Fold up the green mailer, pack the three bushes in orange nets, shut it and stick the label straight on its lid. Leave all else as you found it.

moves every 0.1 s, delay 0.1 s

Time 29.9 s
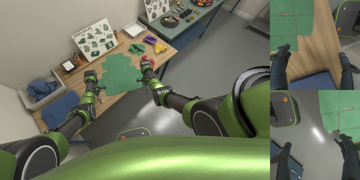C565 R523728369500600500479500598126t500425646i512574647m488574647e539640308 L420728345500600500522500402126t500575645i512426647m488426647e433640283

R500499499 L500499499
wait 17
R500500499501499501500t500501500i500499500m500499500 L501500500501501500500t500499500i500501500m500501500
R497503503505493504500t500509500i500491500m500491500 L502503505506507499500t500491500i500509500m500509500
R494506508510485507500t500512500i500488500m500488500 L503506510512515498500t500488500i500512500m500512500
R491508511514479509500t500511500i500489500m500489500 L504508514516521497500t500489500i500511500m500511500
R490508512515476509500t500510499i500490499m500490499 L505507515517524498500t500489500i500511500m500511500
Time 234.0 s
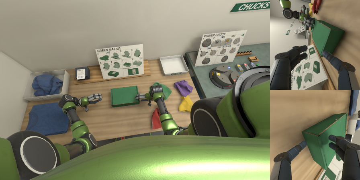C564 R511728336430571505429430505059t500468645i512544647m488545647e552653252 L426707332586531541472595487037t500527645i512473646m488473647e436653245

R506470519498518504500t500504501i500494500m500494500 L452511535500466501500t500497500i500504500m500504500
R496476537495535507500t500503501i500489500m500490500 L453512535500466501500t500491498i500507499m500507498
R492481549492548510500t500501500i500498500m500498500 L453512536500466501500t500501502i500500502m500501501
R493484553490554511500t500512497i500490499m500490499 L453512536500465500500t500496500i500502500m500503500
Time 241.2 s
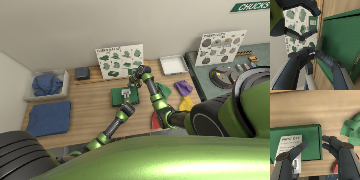C564 R497712359502600501599498514036t500473645i512526646m488526647e543651280 L482708339487541590505591459000t500507644i512496646m488496646e436653229

R478504494 L502514490497501499500
R487502497 L501509493
hold
hold
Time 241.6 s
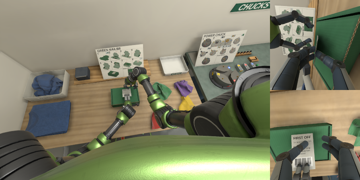C564 R490714358501600500599499514036t500473645i512526646m488526647e542651281 L483713337488544589506590457000t500507644i512496646m488496646e436653229

hold
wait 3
R501499499
hold
R501499499
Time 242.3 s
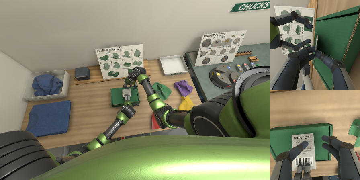C564 R490714358501600500599499514036t500473645i512526646m488526647e541651281 L483713337488544589505590456000t500507644i512496646m488496646e436653229

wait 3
R499500499 L501500500
R494503498 L502504499495499499500
R488506498 L502508498490499498500
R484509497 L501511496487500498500t500482490i500519489m500518490
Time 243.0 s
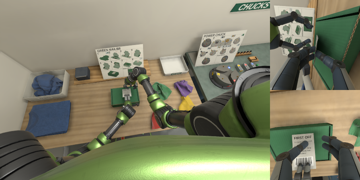C564 R490714358501600500599499514036t500473645i512526646m488526647e541651281 L483713337488545589506589455000t500507644i512496646m488496646e436653229

R482510497 L501512496486500498500
R481511497 L500513496486500498500
R482511497 L500512496488500498500
R486507498 L501508497491500499500
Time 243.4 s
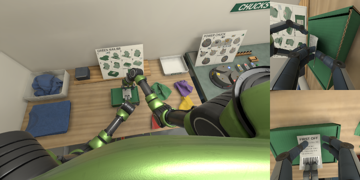C564 R484717357501600500599499514036t500473645i512526646m488526647e539650283 L483718336489558581508581443000t500507644i512496646m488496646e439653232

R493504498
L501502498498500500500
hold
hold
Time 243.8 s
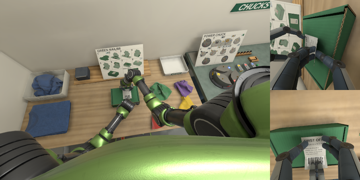C565 R481720357501600500599499514036t500473645i512526646m488526647e538650284 L483720335489564576509577437000t500507644i512496646m488496646e440653233

hold
R500503499 L500499498
R500507499
R500509499
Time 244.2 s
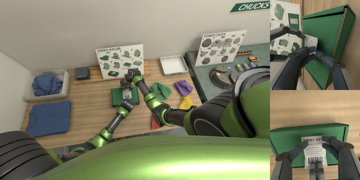C564 R481720357501600501599499514036t500473645i512526646m488526647e538650284 L483720335489564576509577437000t500507644i512496646m488496646e440653234

R500508497
R501505492
R502503485
R503503480
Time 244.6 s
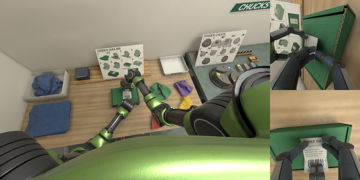C564 R481722357501600501599499514036t500473645i512526646m488526647e538650284 L483720335489564576509577436000t500507644i512496646m488496646e440653233

R504503478 L501498498
R503504482t500499501
R503505487
R502506492
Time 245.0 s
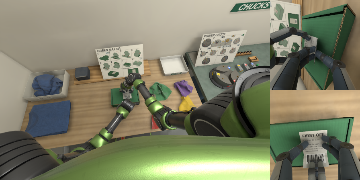C564 R481722351501600501599499514036t500474645i512526646m488526647e540651279 L483721335489564576509577436000t500507644i512496646m488496646e440653234

R502507494t500498501
hold
hold
R502506496t500497501i500500501m500499500 Lt500487494i500515493m500514493
Lt500495498i500505498m500505498
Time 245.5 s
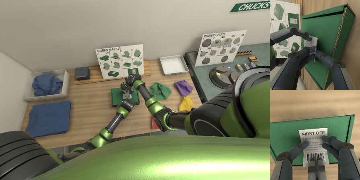C564 R481722350500600502599500514035t500474645i512526646m488526646e540651278 L483721335489564576509577436000t500507644i512496646m488496646e440653234

R502505497 L501497498t500501500i500499500m500499500
Rt500497501 L501496498t500502500i500498500m500498500
Ri500501501 L501496498t500503500i500497500m500497500
R501505497t500497501 L501496498t500503500i500495500m500495500
